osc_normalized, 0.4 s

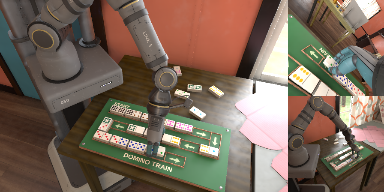R 480 125 49, 0 0 -100, 61 -80 0, 23, tips 13 22 104, 17 58 105, 4 58 105. Base. Camera 768 -93 637, -60 37 -71, 54 84 -2

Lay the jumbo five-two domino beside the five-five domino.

[-0.004, 0.014, -0.086, -0.002, -0.001, -0.014, 0.79, 0.000, 0.000, 0.000, 0.000, 0.000, 0.000, 0.000, 0.000, 0.000, 0.000, 0.000, 0.000]
